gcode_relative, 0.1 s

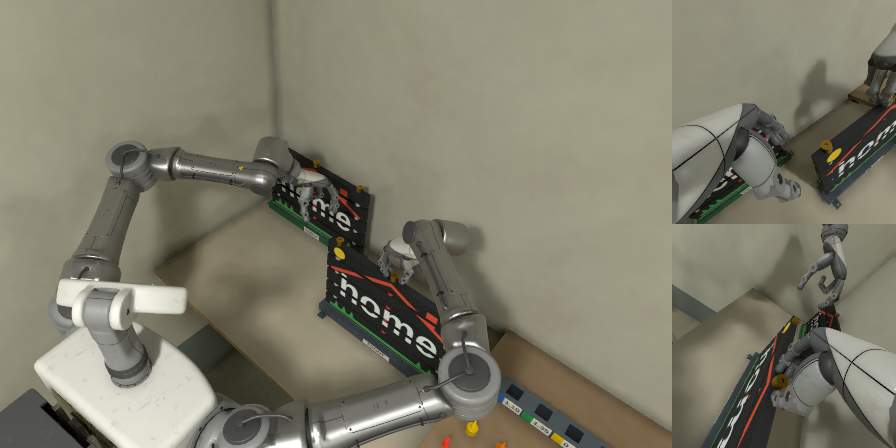R 666 -214 330, 1 -1 -100, 21 98 -1, 27, tips 15 29 134, 26 72 135, 7 72 135, -11 44 71. L 703 54 379, -9 -24 -97, -94 34 0, 68, tips 12 -9 134, 26 -93 136, 7 -93 136, -11 -44 71. Base. Camera -131 -519 1270, 62 39 -68, 56 -83 4

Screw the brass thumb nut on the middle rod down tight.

T1 G91 G1 X-0.2 Y0.9 Z-0.5 A0.0 B0.0 C5.6 S20.7
T1 M100 (thumb) 1.0 3.0 0.0
T1 M100 (index) 0.0 -3.0 0.0
T1 M100 (middle) 0.0 -3.0 0.0
T2 G91 G1 X0.2 Y0.5 Z-0.1 A0.0 B0.0 C0.0 S68.7
